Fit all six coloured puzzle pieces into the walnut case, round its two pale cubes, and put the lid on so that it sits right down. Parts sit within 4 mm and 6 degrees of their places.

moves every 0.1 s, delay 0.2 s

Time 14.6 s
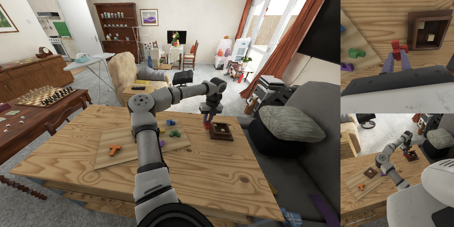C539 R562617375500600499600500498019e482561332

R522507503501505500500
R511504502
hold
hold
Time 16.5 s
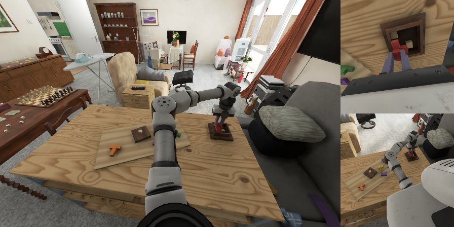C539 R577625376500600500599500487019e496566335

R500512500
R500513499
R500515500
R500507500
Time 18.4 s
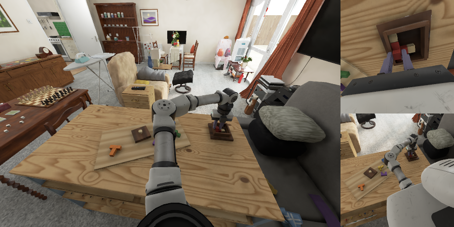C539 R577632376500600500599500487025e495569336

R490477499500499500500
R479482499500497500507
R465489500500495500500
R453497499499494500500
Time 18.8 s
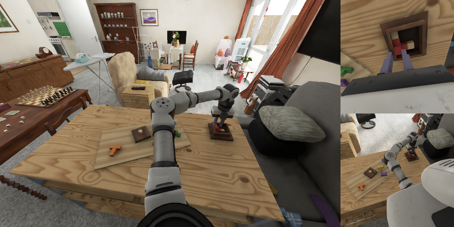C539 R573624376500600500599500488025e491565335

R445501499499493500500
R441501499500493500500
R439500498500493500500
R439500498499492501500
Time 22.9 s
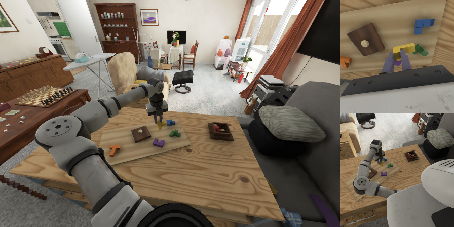C539 R488616374500600500590500544019e435558301

R542501497500470500500
R543501498500470500500
R542501498500470500500
R542501498500469500500
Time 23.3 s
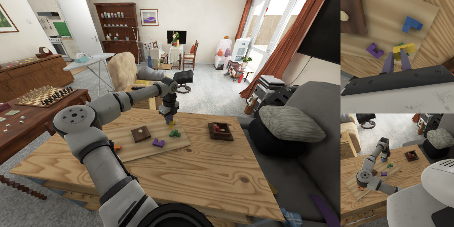C539 R506616373500600500563500578019e444554309

R542501498500469500500
R542501498500470500500e525499518
R542501498501470500500e524506519
R542502498501469500500
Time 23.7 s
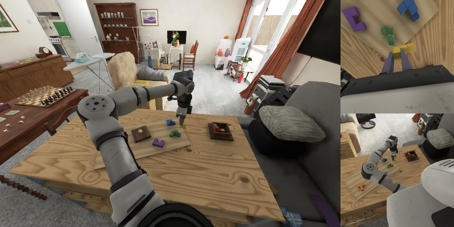C539 R524617372500600500521501598019e455552317

R543501498501469500500
R543501498500470500500
R542501498500470500500
R542501498501469499500
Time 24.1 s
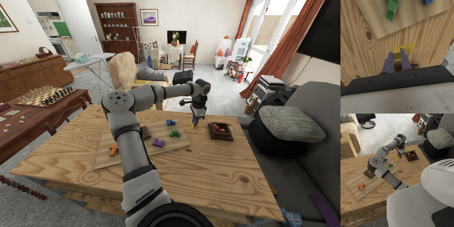C539 R543618371500600500475500597019e468552325

R542501498501469500500e531508513
R542501498500470500500e533511513
R542502498500470500500e535505510
R542501498501470500500
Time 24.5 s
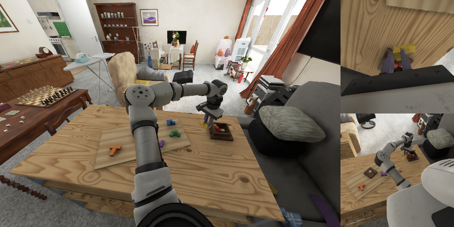C539 R562618370500600500435500576019e483553330

R542501498501470500500
R540501498501471500500
R537501498501474500500
R528501499500480499500
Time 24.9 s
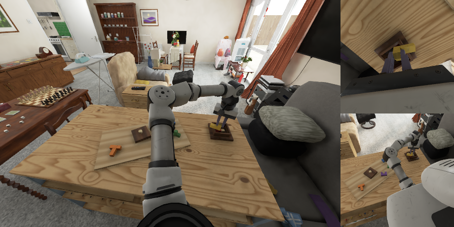C539 R580619369500600499408500539019e500553333

R518500499500487499500
R508500500500493500500
hold
hold
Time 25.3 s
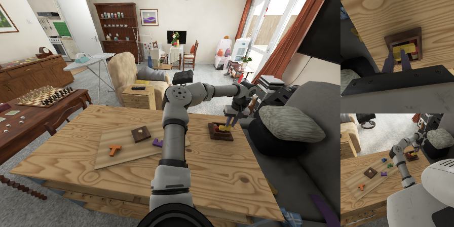C539 R591619369500600499401500513019e508554333

hold
hold
R501500501500500499500
R501501501500500498500
hold
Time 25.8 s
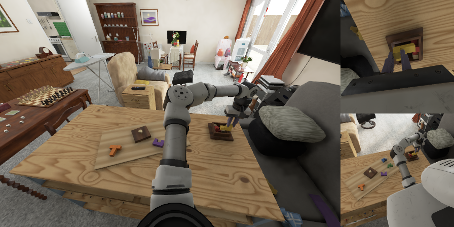C539 R591619369501600499401501512019e508554333

R500503500
R500507500
R500511500
R500512500
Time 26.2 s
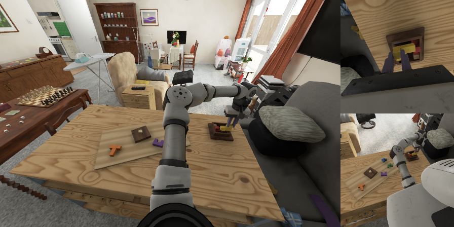C539 R591621369502600500401502512019e507555333

R500512500
R500512500
R500513500
R500513500
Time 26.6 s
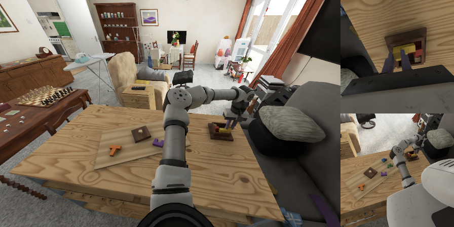C539 R591626369502600499401502512019e507557334

R500513501
R500507501
hold
hold
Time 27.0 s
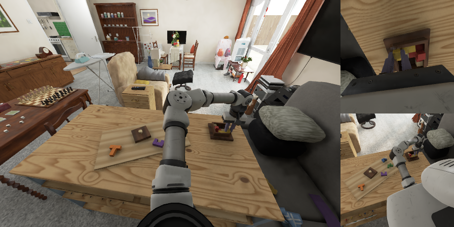C539 R591631369502600499401502512019e507559334

R500500500500500500510
R500500500500500500506
hold
hold
hold
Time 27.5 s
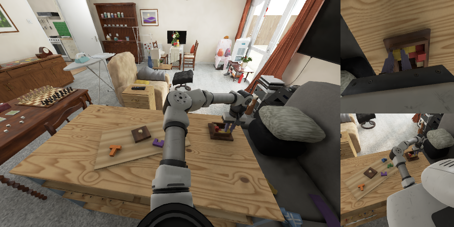C539 R591631369502600499401502512029e507559334

hold
hold
hold
R499488500500499501500
R497477500501498501507
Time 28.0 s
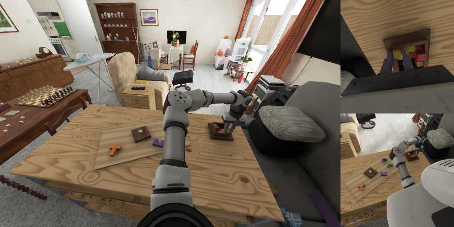C539 R591631369502600499401502512025e507559334

R488478500501494501500
R475486501500489501500
R462493501500484501500
R453498500500480500500e457494495
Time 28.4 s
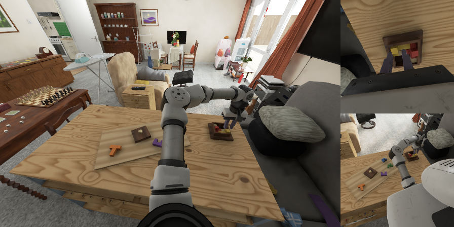C539 R585623369500600500400500503032e503554333

R447500500499477500500e451501494
R445501501499475500500e453499491
R445502501500475500500e452502488
R445501500500476500500e453507487
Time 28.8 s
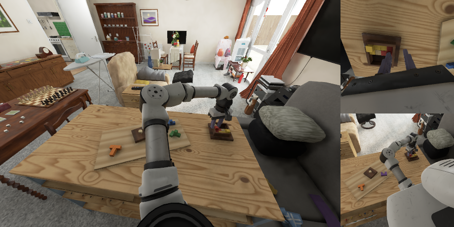C539 R563622369500600500405500469032e482552329

R445501500499476500500
R445501501499476501500
R445501501500476501500
R445501500500476500500e462502477
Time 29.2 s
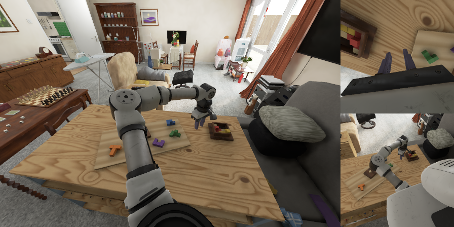C539 R539623370500600500423500437032e463552322

R449503500500478500500e464513480
R455505501499481500500e471510482
R467510500499488501500e481505486
R478513500500494501500
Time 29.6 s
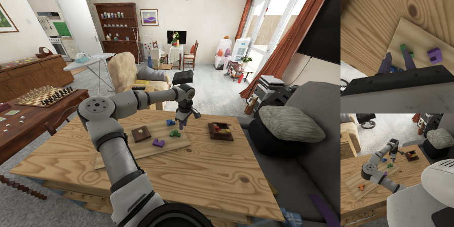C539 R517624370501600500448500415032e447554312

R490509500
hold
R500500500
hold
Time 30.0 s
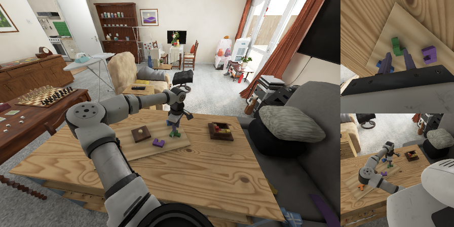C539 R511627370500600500452500412032e444556310

R500501500
R501506501
R502512502500501500500
R501514502
R500512500500500500480
R500508500
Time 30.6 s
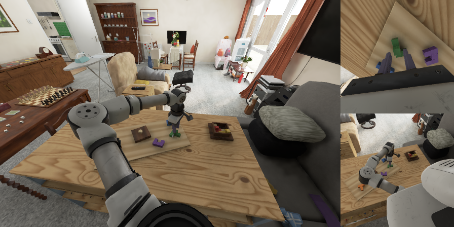C539 R511631371500600500452500413032e445558311

hold
R500501500
hold
hold
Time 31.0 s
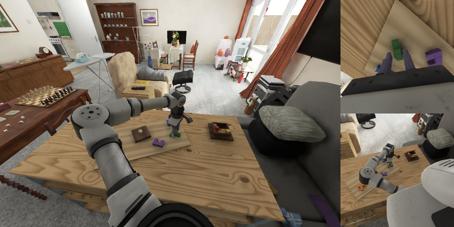C539 R511634371500600500452500412019e445559312

hold
hold
R500500500500500500504
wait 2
R500488500
R500476500
R500466500500501500500
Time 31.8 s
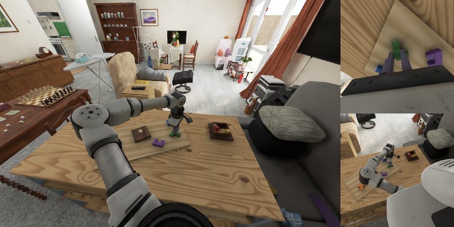C539 R511632371500600500452500412019e445558311

R502463500500503500500
R508471501500509500500
R516483502500516500500
R523494503499523500500
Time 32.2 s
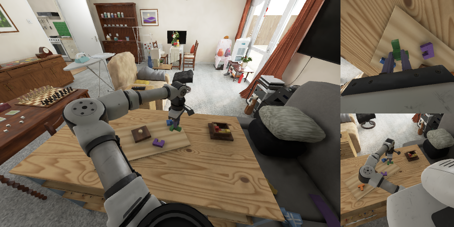C539 R513618371500600500446500416019e446551310

R528500504499528500500
R531502504500531500500
R532501504501533499500
R532501504500534499500
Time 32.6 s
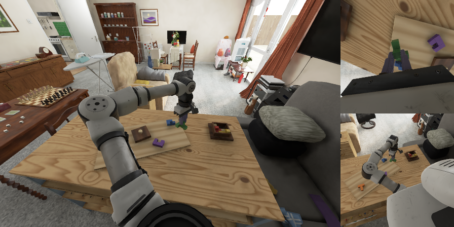C539 R524616372500600499417499444019e453553317

R532502504500534500500
R532502504500533500500
R532502504500533500500
R532501503500534499500
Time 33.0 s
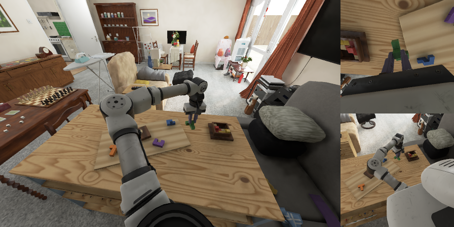C539 R538617374500600500400500492019e463557324

R532501503501534499500
R532502504501533500500
R532502504500533500500
R532502504500534500500
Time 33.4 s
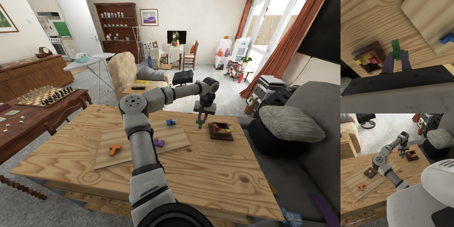C539 R553618376500600500409500542019e474560330

R532501504500534500500
R532501504500534500500
R532501504500534499500
R532502504500534499500
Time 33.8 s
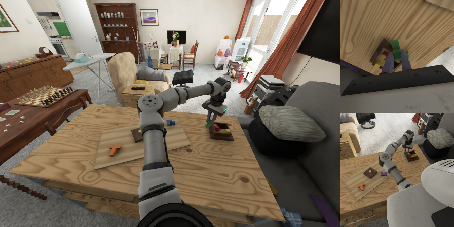C539 R567618377500600500442500581019e487563334

R532502504500533500500
R531501503500531500500
R528501503501529500500
R520501503501522499500
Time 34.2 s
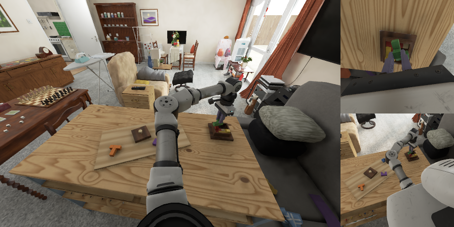C539 R581619379500600499488501599019e501566336

R513501502500514499500
R506500501500507500500
R502500500
hold
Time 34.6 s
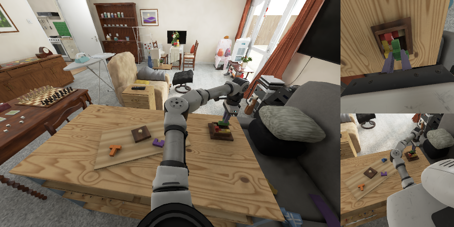C539 R587619380500600500512500599019e508567336

hold
R500502500
R500505500
R500508500
R500511500
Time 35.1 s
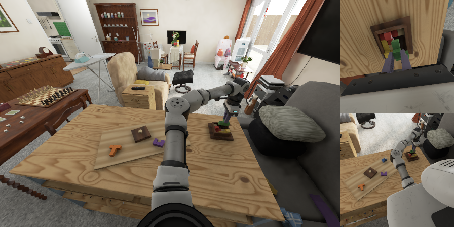C539 R587620380500600500512500599019e508567336

R500513500
R500513500
R500512500
R500512500
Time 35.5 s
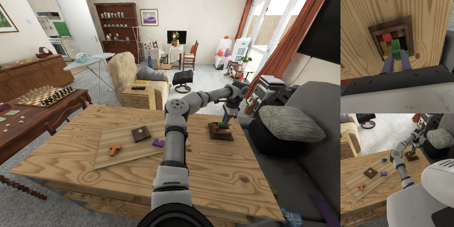C539 R587625380500600500512500599019e508570336

R500513500
R500512500
R500506500
hold
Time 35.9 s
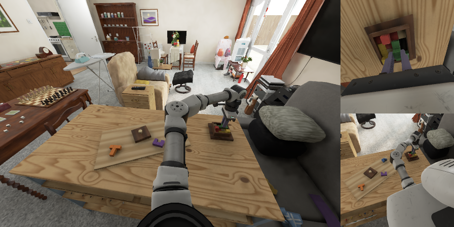C539 R587631380500600500512500599019e507572337

hold
R500500500500501500510
R500500500500501500506
hold
hold
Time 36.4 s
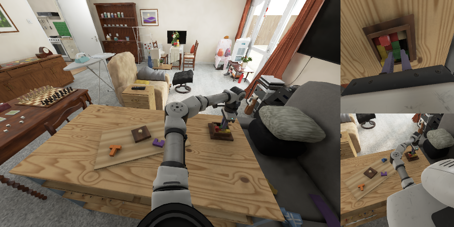C539 R587631380500600500513500599019e507572337

hold
hold
hold
hold
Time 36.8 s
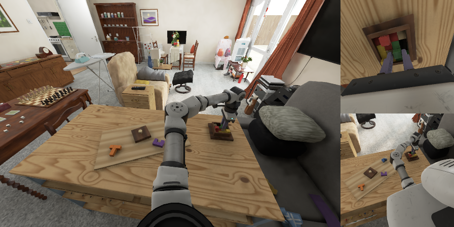C539 R587631380500600500513500599025e507572337

R500489500
R497478499500500500540
R487476497500499500540
R474482494500499500540
R459491490500500500540
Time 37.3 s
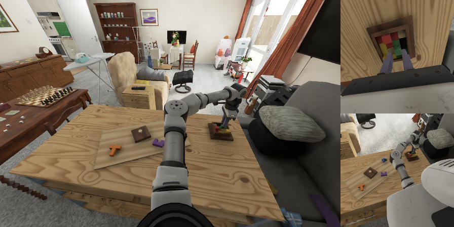C539 R585624379500600500512500599025e505569336

R448498487499500500540
R440501485499499500527e438501489
R436501484e437501484
R434501484e438502479
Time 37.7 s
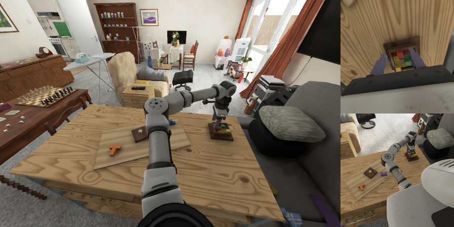C539 R564622374500600500512499599073e482567333

R434501484
R435501483499499500500
R435501483
R434501484
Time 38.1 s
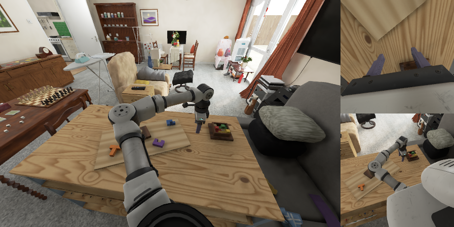C539 R535622367501600501511499599073e455567322

R434500484
R434500484499499501500
R434501484
R435501484
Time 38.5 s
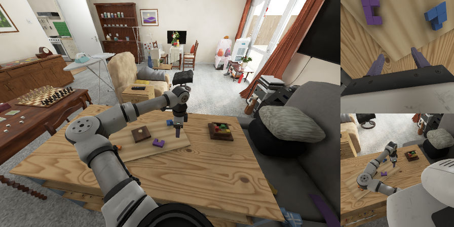C539 R506622360500600500510500600073e435568304

R435501484
R435501484500499500500
R435500483e479508452
R435500484499499500500
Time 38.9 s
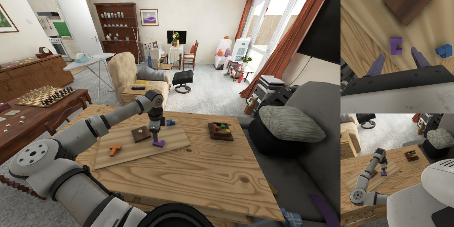C539 R477623353500600500509500600073e421570282

R435501484
R436501484
R437501484
R443505486500499500500
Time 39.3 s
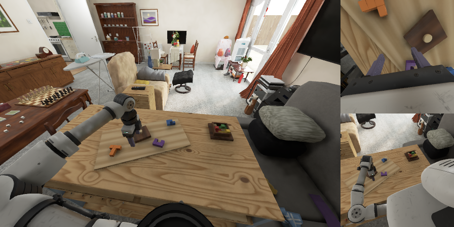C539 R449623346501600500508500600073e415572262

R452510488
R467515492
R482516495
R493510498
